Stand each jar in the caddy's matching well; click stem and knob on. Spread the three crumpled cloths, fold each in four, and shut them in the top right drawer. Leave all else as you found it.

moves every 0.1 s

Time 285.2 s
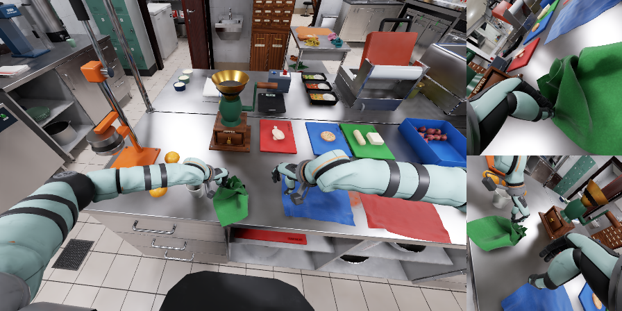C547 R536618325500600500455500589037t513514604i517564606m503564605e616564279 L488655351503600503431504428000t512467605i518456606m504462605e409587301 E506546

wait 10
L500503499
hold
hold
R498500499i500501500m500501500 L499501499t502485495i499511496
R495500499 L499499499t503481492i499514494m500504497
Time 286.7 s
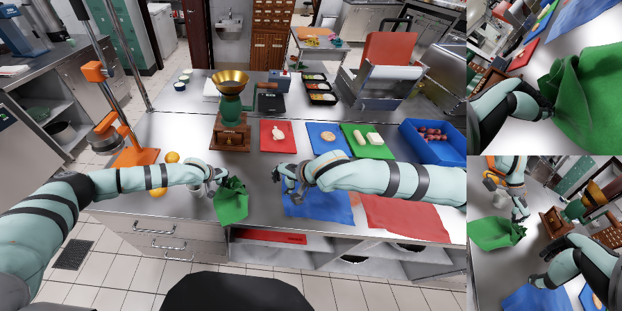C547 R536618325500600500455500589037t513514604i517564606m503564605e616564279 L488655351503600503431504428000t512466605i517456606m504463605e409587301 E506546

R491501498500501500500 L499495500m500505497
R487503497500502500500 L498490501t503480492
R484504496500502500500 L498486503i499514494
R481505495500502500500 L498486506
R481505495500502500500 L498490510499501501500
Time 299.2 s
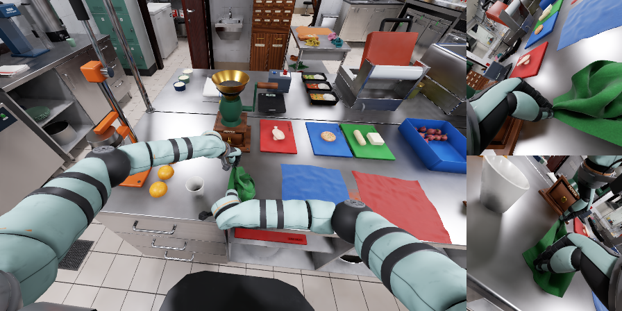C547 R497655327501600505514495599000t513538605i520540605m504537605e567599288 L501648370500600501426500432000t511466605i516456606m504464604e430579311 E506546

R512500493e512501498 L510499497
R509500495 L507499498
R506500496 L505498498
hold
hold
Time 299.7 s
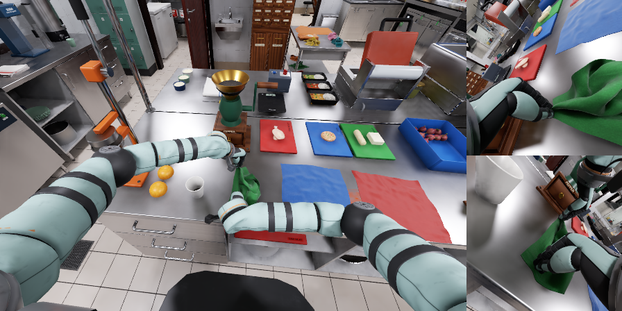C548 R501655325501600505515495599000t513538605i520541605m504537605e571599288 L505647369500600501426500432000t511466605i516456606m504464604e432579312 E506546

hold
hold
R500495499499500500500
R500490499
R501491499
R501496499500501500500
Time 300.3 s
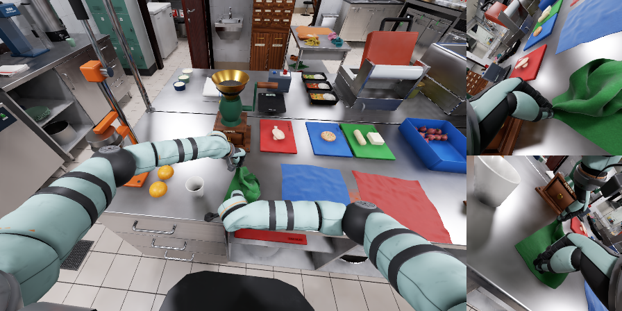C548 R501652324501600504515496599000t513538605i520541605m504537605e571599288 L505647369500600501426500432000t511466605i516456606m504464604e432579311 E506546

hold
Rt500499499i498501500m500505500
L500499499
Rt500499500
R500498499500499501500t500496501i499501501m499506502 L500498499499500500500
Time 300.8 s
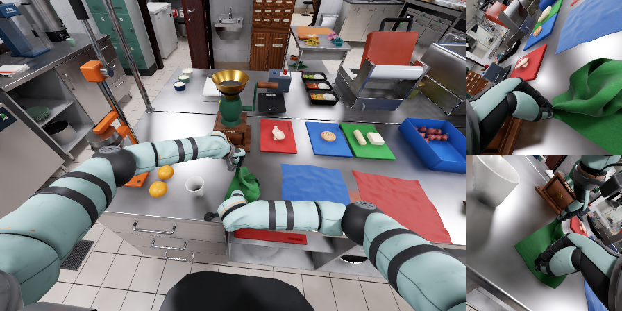C548 R501652325501600504515496599000t513537605i519544606m504540604e571599288 L505648369500600500426500432000t511466605i516456606m504464604e432579311 E506546

R500498500500497501500t500486501i500511501m499516502
R500496501500493500500t500478500i501520500m500520501
R500494501500490500500t500479499i499521498m500521499
R500493502500487500500i499515497
R501493503500485500500e511482509
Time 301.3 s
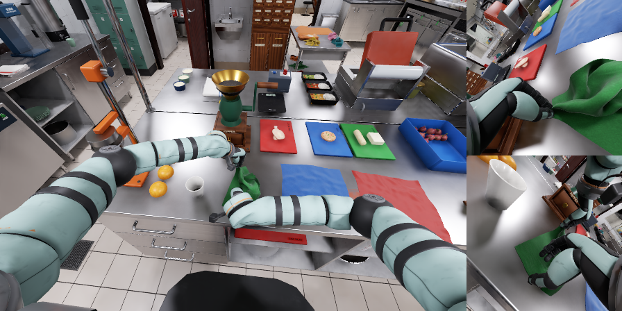C548 R501650326500600504497496600039t513514605i518565605m503565605e575595290 L504647369500600500426500432000t511466605i516456606m504464604e432579312 E506546

R500495503500484500500e511482509
R500499504499484500500e510484507
R500501505499484500500e509486506 L500499498
R500500504499484500500
R501501503499486500500
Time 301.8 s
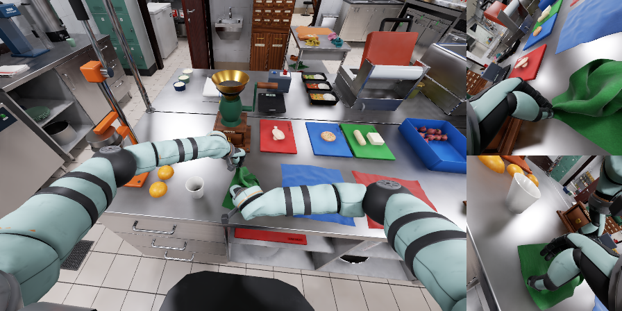C548 R501651328500600502468498595042t513512604i518567605m503567605e580587293 L504648369500600500426500432000t511466605i516456606m504464604e432579311 E506546

R500500503499487500500
R500500502499490500500
R500500501499494500500
hold
R500498500500499500500
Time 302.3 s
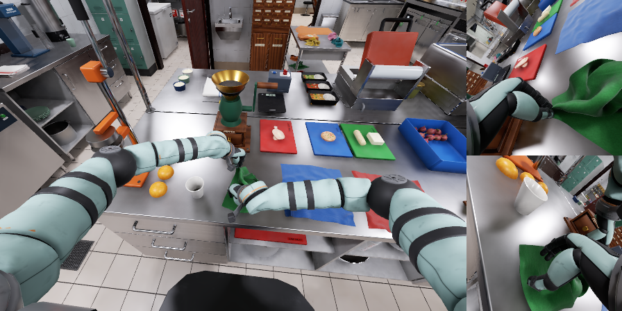C548 R501652330500600501456499590042t513512604i518567605m503567605e581584295 L504648369500600500426500432000t511466605i516456606m504464604e432579311 E506546

R500498499
hold
hold
R499499499
R498499500500501500500
R497499501500502500500
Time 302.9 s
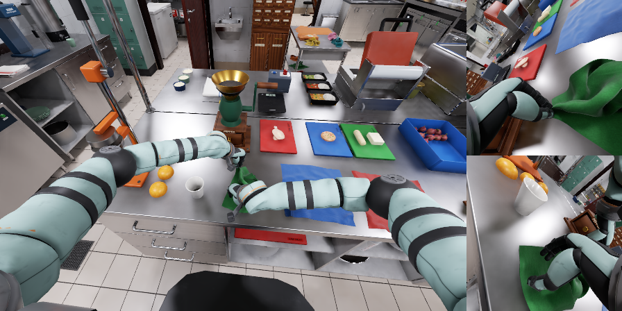C548 R501652330500600501456499590042t513512604i518567605m503567605e581584295 L504648369500600500426500432000t511466605i516456606m504464604e432579311 E506546

R495500503500503500500
R494500504500504500500
R493500503500504500500
R494500502500503500500
R497499501
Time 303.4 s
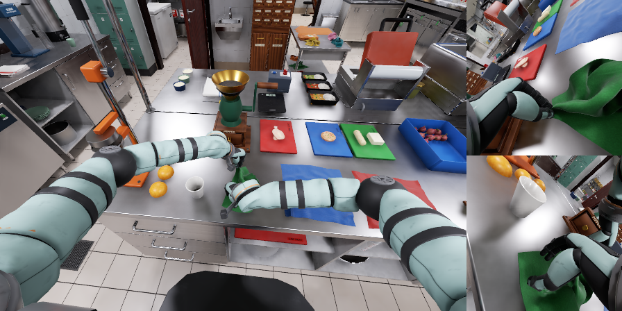C548 R498652332500600500462500592042t513512604i518567605m503567605e577585295 L505648369500600500426500432000t511466605i516456606m504464604e432579311 E506546

R498498500
hold
hold
R501499499
R501500499501501500500
R501501499
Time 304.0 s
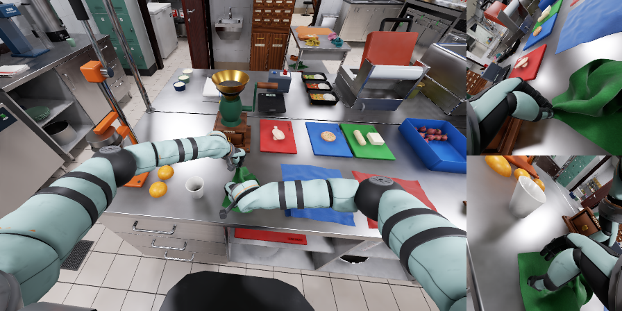C548 R497653332500600501463499593042t513512604i518567605m503567605e576586295 L504648369500600500426500432000t511466605i516456606m504464604e432579311 E506546

R500501499
R500502500
R500502500
R500502499
R500502498
